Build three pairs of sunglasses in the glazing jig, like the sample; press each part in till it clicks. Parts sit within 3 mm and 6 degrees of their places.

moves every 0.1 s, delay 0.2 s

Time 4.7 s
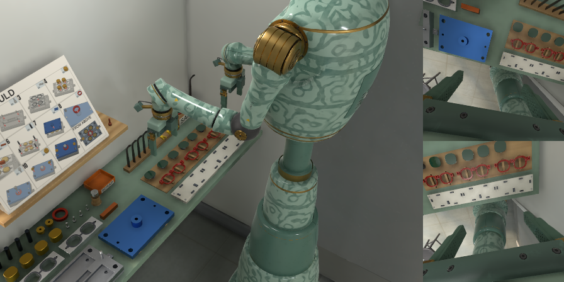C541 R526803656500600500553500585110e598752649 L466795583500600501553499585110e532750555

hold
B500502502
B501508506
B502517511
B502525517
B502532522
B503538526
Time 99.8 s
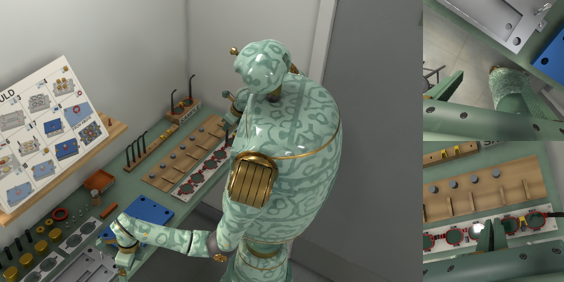C541 R520848669464590524556500583004e607786631 L443855497500600501527499596110e513810489

hold
hold
R500504500
R501508500
R501510500
R501513500
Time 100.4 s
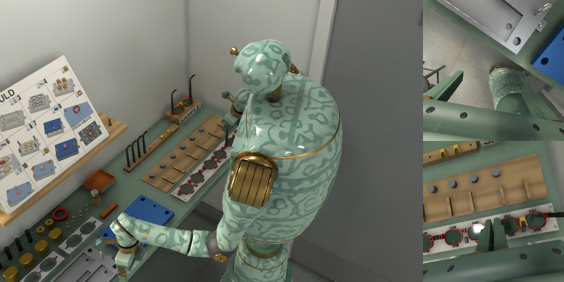C541 R520849669464590525556500583004e607787631 L443855497500600501527499596110e513810489

R501514500
R501513500
R501507501
R501501501
R500498500
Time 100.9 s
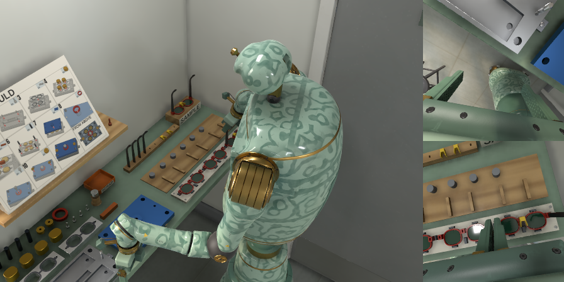C541 R520849669464590525556499583004e607787631 L443855497500600501527499596110e513811489

R500497500
hold
hold
hold
R500501500
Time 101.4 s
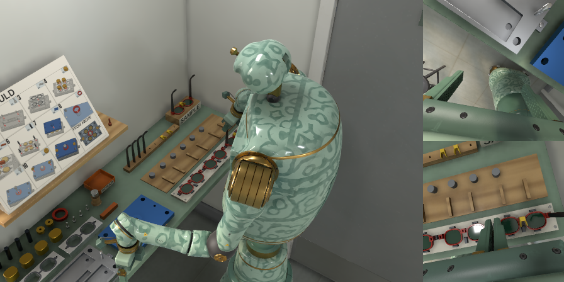C541 R520849669464590524556500583004e607786631 L443855497500600501527499596110e513811489

hold
R500501500
R500501500500500500510
R500500500500500499509
hold
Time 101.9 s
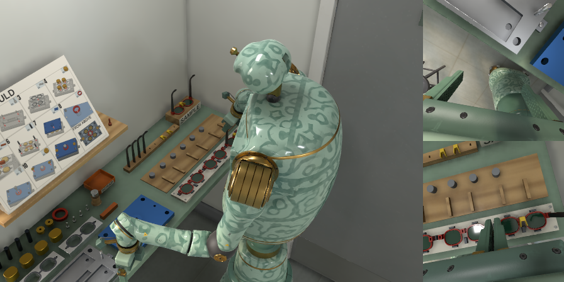C541 R520849669464590524556500583006e607787631 L443855497500600501527499596110e513810489

hold
hold
R499495500
R496491502
R488491507
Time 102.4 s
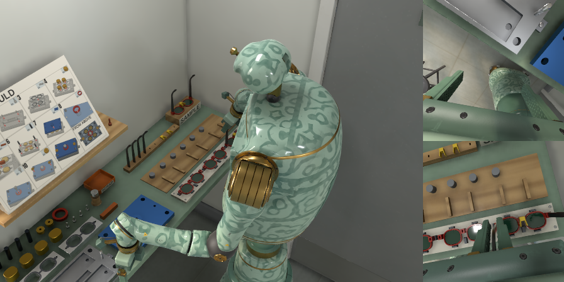C541 R520849669465590524556499583013e607786632 L443855497500600501527499596110e513810489

R477493512500500501511
R465500515
R456507515
R452511515
R452514515
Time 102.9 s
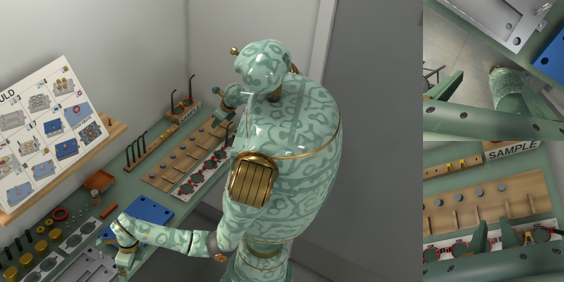C541 R505848676465590524556500583024e593790640 L443855497500600501527499596110e513810489

R452515514
R451515514
R451515514
R452515513
R452515512
